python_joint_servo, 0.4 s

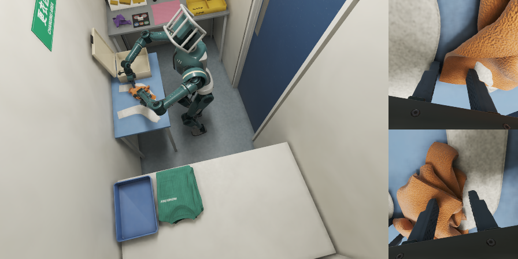R joints 78 30 -93 74 -85 67 -138, 543 -115 63, 0 29 -96, -1 -96 -29, 44. L joints 83 27 -110 91 89 -65 25, 447 90 16, -6 -7 -100, -64 -77 10, 40. Torso joints 406. Base. Camera 222 1063 1505, -7 -39 -92, -97 24 -3
right.servo_j([1.361, 0.530, -1.616, 1.297, -1.481, 1.177, -2.412])
right.gripper.move(0.044)
left.servo_j([1.454, 0.464, -1.917, 1.587, 1.547, -1.135, 0.434])
left.gripper.move(0.040)
torso.move(0.406)
base.move(0.000, 0.000, 0.000)

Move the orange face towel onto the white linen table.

right.servo_j([1.359, 0.530, -1.617, 1.298, -1.483, 1.174, -2.411])
left.servo_j([1.451, 0.466, -1.919, 1.587, 1.544, -1.131, 0.434])
